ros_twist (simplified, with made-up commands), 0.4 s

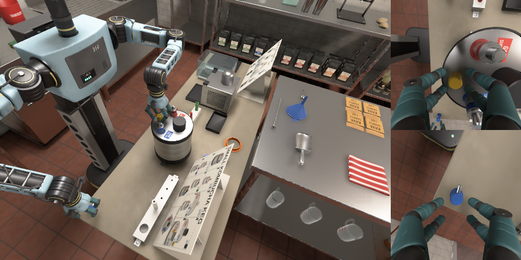R 334 -430 839, 0 0 -100, 88 48 0, 42, tips 19 -29 131, 19 29 131, -19 29 131, -19 -29 131. L 410 22 1008, 0 1 -100, 100 8 0, 32, tips 19 24 131, 19 -24 131, -19 -23 131, -19 24 131. Base. Camera 780 -489 1682, -22 59 -78, 90 42 7

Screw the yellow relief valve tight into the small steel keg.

right_twist: {linear: {x: 0.000, y: 0.000, z: 0.000}, angular: {x: 0.00, y: 0.00, z: 0.00}}
right_gripper: {position: 0.042}
right_thumb: {thumb_x: 0.000, thumb_y: 0.000, thumb_z: 0.000}
right_index: {index_x: 0.000, index_y: 0.000, index_z: 0.000}
right_middle: {middle_x: 0.000, middle_y: 0.000, middle_z: 0.000}
right_ring: {ring_x: 0.000, ring_y: 0.000, ring_z: 0.000}
left_twist: {linear: {x: 0.015, y: -0.004, z: -0.001}, angular: {x: 0.01, y: -0.01, z: 2.17}}
left_gripper: {position: 0.032}
left_thumb: {thumb_x: 0.000, thumb_y: 0.000, thumb_z: 0.000}
left_index: {index_x: 0.000, index_y: 0.000, index_z: 0.000}
left_middle: {middle_x: 0.000, middle_y: 0.000, middle_z: 0.000}
left_ring: {ring_x: 0.000, ring_y: 0.000, ring_z: 0.000}
cmd_vel: {linear: {x: 0.000, y: 0.000}, angular: {z: 0.000}}
